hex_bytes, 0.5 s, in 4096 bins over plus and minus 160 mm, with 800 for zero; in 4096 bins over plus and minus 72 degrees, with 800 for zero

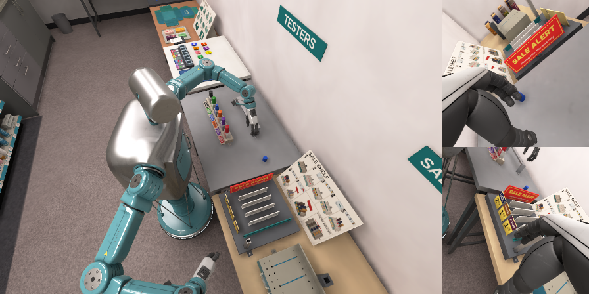R -73 926 54, 0 100 0, 54 0 84, 96, tips 15 -12 123, 24 105 124, 4 106 125. L 159 957 782, -1 100 0, -39 0 92, 54, tips 15 -12 124, 24 -81 125, 6 -81 125. Base. Camera 1114, -2 83 56, 100 2 0

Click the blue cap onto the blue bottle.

8008008008008008000008008008008008008008008008006C62C39CA7F38046FD6EC800800800800800800800800800800800800
